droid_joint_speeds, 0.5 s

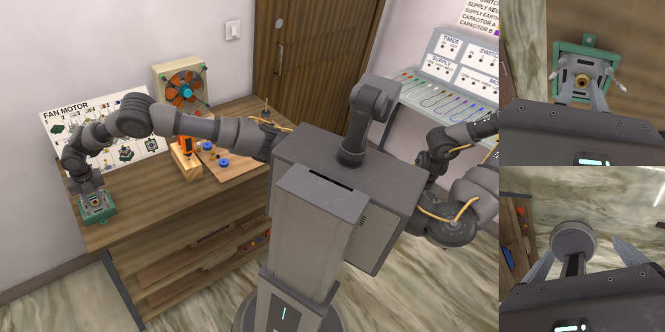R joints 127 15 -133 144 -43 0 -156, 342 -180 914, 0 0 -100, 0 -100 0, 110. L joints 60 135 -141 63 -23 46 -73, -285 758 878, 0 0 -100, 93 -38 0, 28. Torso joints 675. Base. Camera -587 -133 1762, 61 42 -67, 58 -81 2

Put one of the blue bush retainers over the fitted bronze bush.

[0.00, 0.00, 0.00, 0.00, 0.00, 0.00, 0.00, 0.00, -0.15, 0.05, 0.10, 0.07, 0.00, 0.05, 0.02, 0.75, 0.000, 0.000, 0.000, 0.000]
